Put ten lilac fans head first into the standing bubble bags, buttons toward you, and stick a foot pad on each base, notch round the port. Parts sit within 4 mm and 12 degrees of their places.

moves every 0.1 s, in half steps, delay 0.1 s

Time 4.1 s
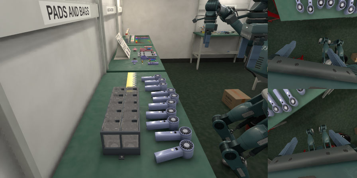C526 R610553507500600500530500595110e662512559 L599546391500600500529500596110e671507375

hold
B503501501
B510502505
B521504510
B532506515
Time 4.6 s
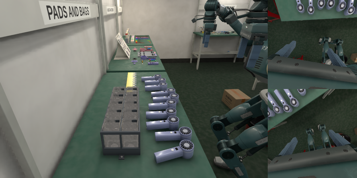C526 R608553506500600500529500596110e660512558 L598546390500600500528500596110e670507375

B542509519
B549511523
B556512527
B561513529
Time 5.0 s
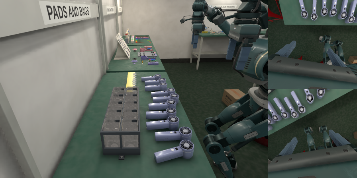C526 R587553501500600500523500597110e639512557 L584546384500600500522500598110e659507374

B564514531
B566515531
B566515531
B563514530
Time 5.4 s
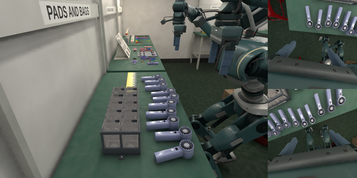C526 R557553491500600500514500599110e604512552 L564546375500600500513500599110e640507372

B559513529
B554512526
B548511523
B540509519
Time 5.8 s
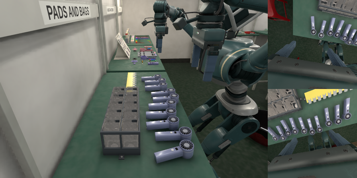C526 R531553480500600500506500600110e572512544 L548546365500600500504500600110e623507368

B531506514
B520504510
B510502505
hold
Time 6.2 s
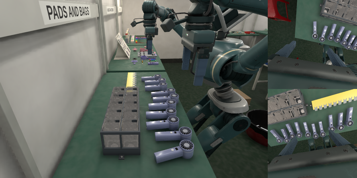C526 R518553473500600500502500600110e554512538 L540546359500600500500500600110e614507365

hold
hold
hold
hold
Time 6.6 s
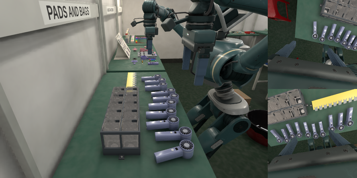C526 R519553474500600500502500600110e554512538 L541546359500600500501500600110e614507365

hold
R503502495496502499500
R505504487491506496500
R508506480486510493500
R508506473480514492500
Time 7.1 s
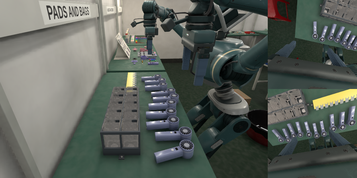C526 R519554472501600497504503600110e553512539 L541546359500600500501500600110e614507365

R513506466475518489500e496508517
R515504460470522484500e496508517
R520500452466528479500e493512522
R521494448463534474500e490518527
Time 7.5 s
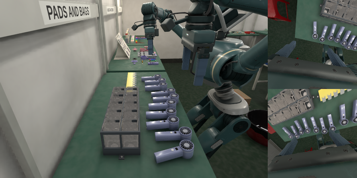C526 R522555465507597479517520597110e552514542 L541546359500600500501500600110e614507365

R522486446460536468500e490520529
R522474444456542461500e491522533
R520464444454546453500e492524535
R515452447454550445500
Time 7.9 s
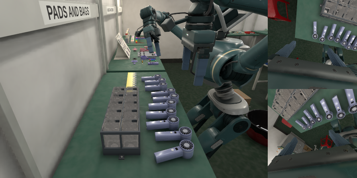C526 R526552453518584448549538578110e550518548 L541546359500600500501500600110e614507365

R506442454455552437500
R495432462452554427500
R482428475454556418500
R467426489455556410500
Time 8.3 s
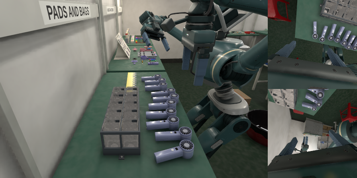C526 R528540443522550416588527539110e548525556 L541546359500600500501500600110e614507365

R451428503455556404500
R436438517456554397500
R422450534456552391500
R411470549456550389500
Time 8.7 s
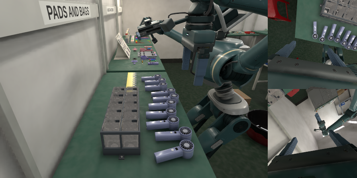C526 R518525443502507400593464500110e548532565 L541546359500600500501500600110e614507365

R404490563453550386500
R404516575453548386500
R409542585453546386500
R419566593454548388500e515538540
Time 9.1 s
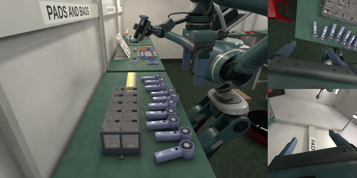C526 R496524459457488410523403502110e551543576 L541546359500600500501500600110e614507365

R430588598454550389500e519534539
R449606600457552395500
R470620599461552400500
R490626599464554406500
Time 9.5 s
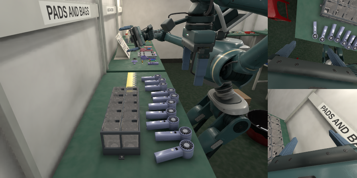C526 R483544480425510434455420540110e555551585 L541546359500600500501500600110e614508365

R510628596469554411500
R529626592473556418500
R545620590478556423500
R558610583484554430500
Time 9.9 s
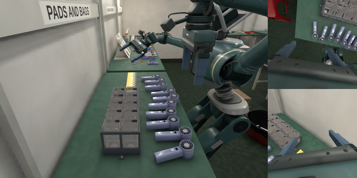C526 R487571500422547460443470576110e561556591 L541546359500600500501500600110e614508365

R567598577490550437500
R572586572495548444500
R573574565499544451500
R569562558501540459500e518518516
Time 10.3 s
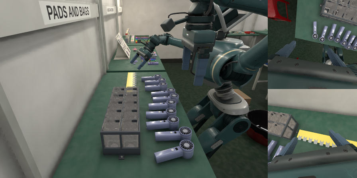C526 R502591517439577481468498595110e566559595 L541546359500600500501500600110e614508365

R565550551502534465500
R559538544505530468500
R550528538504524474500
R541520527504520481500
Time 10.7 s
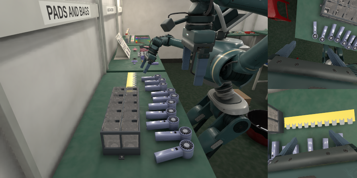C526 R514601526456589494490502599110e569561597 L541546359500600500501500600110e614508365

R531514520505514487500
R519510512504508491500
R508504506501504496500
hold
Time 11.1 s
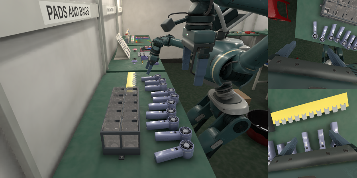C526 R521604530465594500501500600110e570561598 L541546359500600500501500600110e614508365

hold
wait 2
L505506493500498500500
L511514483500494500500
L517522474502488502500
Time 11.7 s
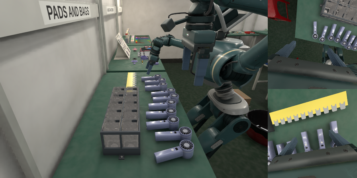C526 R522604531466594501502500600110e570561598 L541546359500600500500500600110e614508364

L521532466502484502500
L524544462502482502500e528538469
L526556461504480501500e530550462
L524570464506480501500e530558460
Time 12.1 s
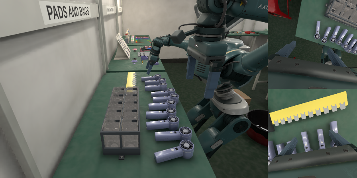C526 R522604531466594501502500600110e570561598 L545553352499600501489499599110e619513360

L521580468506480501500e526564461
L515590478506482501500e522572460
L506596490506486501500e513578460
Re498506498 L494598508504490501500e502582463
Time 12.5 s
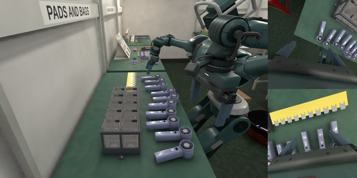C526 R522604531466594501502500600110e570561598 L550573345497600507474493596110e625531349

L481598525504492501500e488586466
L468594540502496502500e477584470
L459586555501502504500e466580475
L452574568499506506500e454576480
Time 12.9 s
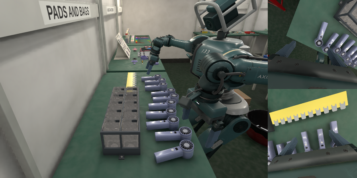C526 R522604531466594501502500600110e570562598 L545594352496600509470490595110e621549343

R500500500 L447560580498510509500e447562485
L442546587494512512500e438550490
L445532591493514514500e436542496
L447520590493516516500e434534501
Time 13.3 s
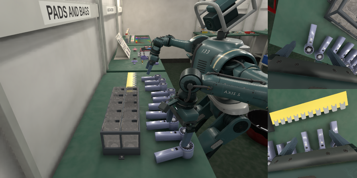C526 R522604531466594501502500600110e570562598 L535605367491599507477491597110e611559341

L453510589492516518500
L459502581492516518500
L466496574491514516500
L474494564493512516500e451502509
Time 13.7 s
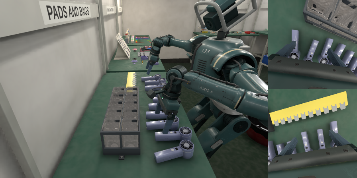C526 R522604531466594501502500600110e570562598 L524607388477597503491495599110e594568343

L478492556493512514500
L484490545494510512500
L491496533496508509500
L494496520
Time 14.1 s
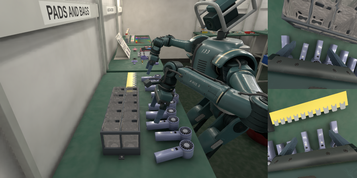C526 R522604531466594501502500600110e570562598 L520606399469595500499499600110e587568344

hold
hold
L500500500
hold
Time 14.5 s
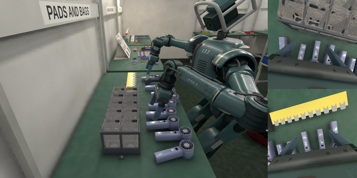C526 R522604531466594501502500600110e570562598 L519605402467594500501500600110e585568345

hold
R499502504499500496460 L486484511
R498506511500500492460 L474472529500500500460
R496510519499502488460 L477474561500500500460
R495512524501502485460 L488486591500500500460
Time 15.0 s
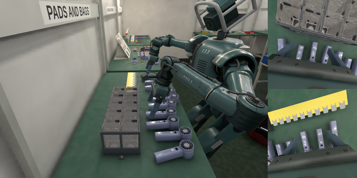C526 R521605533471596501502500600086e571562599 L515601408467594500501500600100e576569349

R495514530500502482466 L496494606498500502460
R495516532499502480500 L498500609500502502460
R495516534499502478500 L501502611500502500460
R493516532499502478500 L501500613500500500460e419484576
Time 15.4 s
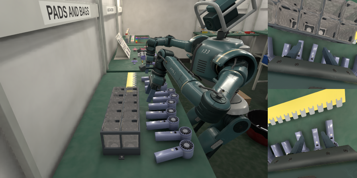C526 R520608539483599500504500600054e572563599 L515600429466594500501500600069e561571359

R493516532499502478500 L501498611500500500464e427468583
R495514532499500480500 L500500609e435468585
R495514534499500480500e498506500 L501502611e443468591
R494514534499502480500e493500495 L501500611e450474596
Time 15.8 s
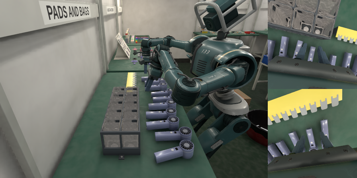C526 R519611546499600500504500600052e572564599 L515601452466594500501501600033e544567377

R493514532499502478500 L501498611
R493514532499502478500 L496504608
R495514532501502479500 L479520597
R495514532501502479500 L459536581
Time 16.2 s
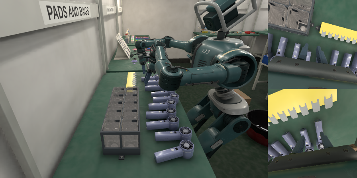C526 R518614553516599498506501600052e570565598 L515601476466594500501501600028e535563399

R494512528500502482500 L438552553
R495510524498502484500 L426562527502502502500
R498506517500500490500 L436556509
R498504511501500494500 L455538502
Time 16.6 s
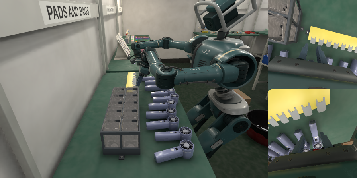C526 R517617559529596498508500600052e567566596 L502612486466594500502501600028e533568412

L475520500
hold
hold
hold
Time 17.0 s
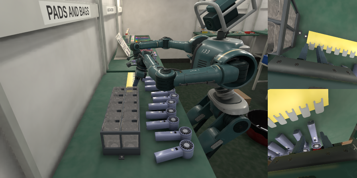C526 R517617560531595498507500600052e566566596 L498616486465594501502500600028e533570413

R498522502 L502512500e500496498
R500548502 L504524499e500504500
R500566502 L502526500
R500568500 L502520500
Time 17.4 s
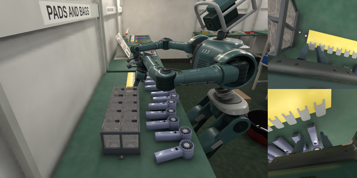C526 R517624560531595498507500600052e566568596 L498619486465594501502500600028e533570412

R500558500 L500516498
R500538500500502500500 L500514500
R500520500 L500510500
hold
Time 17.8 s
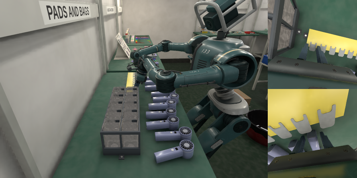C526 R517635560531595498508500600052e566573595 L498623486465594501502500600028e533573412

hold
R500498500500500500468 L500500500498500500488
hold
L500500500500500500500
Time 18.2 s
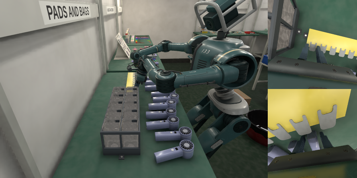C526 R517635560531595498508500600046e566573595 L498623486465594500502501600023e533573412

R500500500
hold
L500500500500500500494
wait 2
R500480500500498508500 L502488500
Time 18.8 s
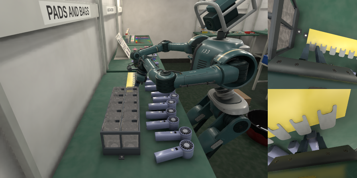C526 R517635560531595498508500600029e566573595 L498623486465594500502500600022e533573412

R500458500500498518500 L502476502
R502432500502500528500 L502464500500502500500
R503418497501500533500e544466529 L502458498500504500500
R498408482500500537500e536464523 L498448492500508498500
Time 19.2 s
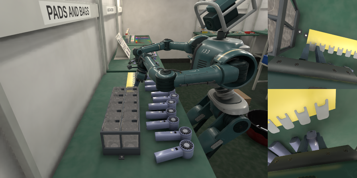C526 R517627560518598499507500600029e571570599 L499619486465594500503501600022e533571412

R493406463500498537500e519472512 L498438490499512496500
R490416441501498531500e495478495 L498432490500516498500
R484424424502500526500e472478486 L497428488500516498500
R483430416501500524500e455478473 L495430487499516496500
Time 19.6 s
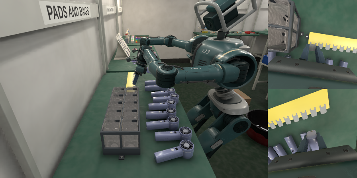C526 R516608553492600500506501600029e576563602 L498606485467594503511501599022e533564410

R482432414501498524500e452478470 L494432483499514496500
R484432411500498525500e448470461 L491436471500514498500
R483430409500500525500 L489444460500514498500
R481430410500500525500 L484458446500512498500
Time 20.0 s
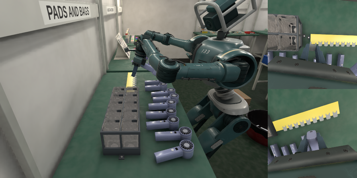C526 R512593534473596501506501600029e565558595 L497591480469595506522501598022e534557407

R482432412501498524500 L482472439500510498500
R482432414501498524500 L482486432500508498500
R484430411500498525500 L482494430500506500500e516500445
R484430411500500525500 L479500429500506500500e517500449
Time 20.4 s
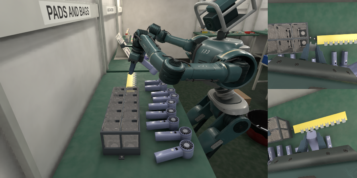C526 R508578515456590501505501600029e554550582 L493584468471595508530501596022e536556397

R484430411501500524500 L479502429498506498500
R484430411501498524500e471450420 L479502429500506498500
R482430412500498525500e480448421 L480500431500504500500
R477436409500498529500e484454420 L482502430500504500500
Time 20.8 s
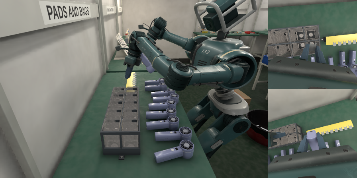C526 R504563496440580502504501600029e546540566 L488585453473596509534501594022e540557386

R469448409501498531500e487462417 L482502430500504498500
R456470414502498534500 L479502429500506498500
R443494423500500537500 L479502429
R433516433501498539500 L479502429498504500500
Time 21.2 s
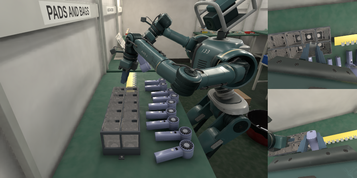C526 R497552477424565502503501600029e543532549 L484585437474596510537501593022e544558378

R429532440501498539500 L482500430498506500500
R428538445501498539500 L483500436
R430540446502498536500e488530447 L485500444500504498500
R447532459502498528500 L488502458
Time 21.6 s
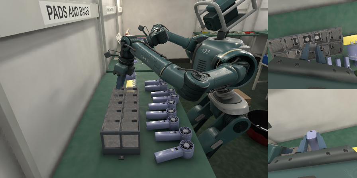C526 R482557463408540502503501600029e539537536 L480585423474596510541501591022e548559372

R463522474501498520500 L492500473500502500500
R481510488 L497498488
R493506497 L499500496
R500502500500500500500
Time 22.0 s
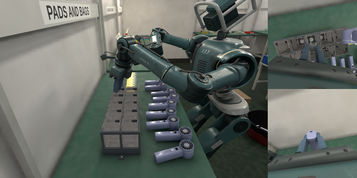C526 R473561456403525501501500600029e537541529 L478585416475596511542501591022e550559370

L500500500
R500504502
R498518502
R497536505
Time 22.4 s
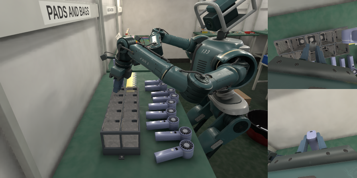C526 R474562456403525501501500600029e537541529 L478585416475596510542501591022e550559370

R498558502e493524497
R500574502e492530494
R502580500
R502584500500500500500 L501500504
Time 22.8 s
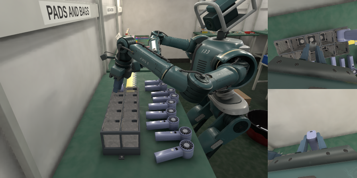C526 R473573457403525502502500600029e536546529 L478585416475596510542501591022e550559370

R500580500 L499500521500494500500
R500576500e496538491 L495500542500488502500
R500558500e498526490 L493502567500482502500
R500542500e499522494 L493502586500476502500
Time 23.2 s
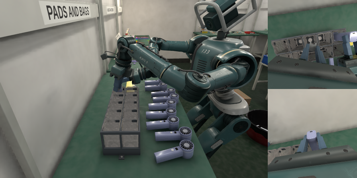C526 R473591457403525502502500600029e534556527 L478585420474596510538501592022e548559372

R500530502e499516496 L493502596500472502500
R502524502 L492502598500472502500
R502510500 L491502596500472502500e469486571
L492502592501474504500
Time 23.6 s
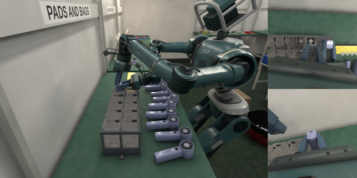C526 R473598457403525501501500600029e534560526 L476586440471596504520501598022e540557385

L496500571501480504500
L497502548502486502500
L497502523502492500500
hold
